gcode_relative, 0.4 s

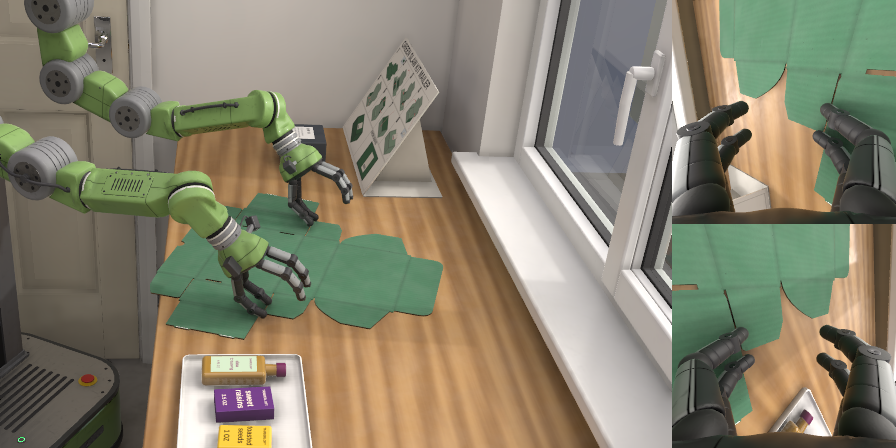R 790 -124 45, 60 25 -76, 78 2 63, 79, tips 18 -47 147, 18 48 147, -18 48 147, -18 -45 147. L 721 250 46, 66 -3 -75, -73 -25 -63, 80, tips 18 48 147, 18 -48 147, -18 -48 147, -18 44 147. Base. Camera 1379 -1428 954, -31 83 -47, 92 39 7

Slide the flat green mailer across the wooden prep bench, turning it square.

T1 G91 G1 X-35.5 Y-4.7 Z-3.0 A-1.5 B4.8 C11.0 S79.6
T1 M100 (ring) 0.0 -2.2 -0.8
T2 G91 G1 X-98.6 Y-25.2 Z-3.8 A-1.4 B4.7 C8.8 S80.2
T2 M100 (ring) 0.0 2.4 -0.8
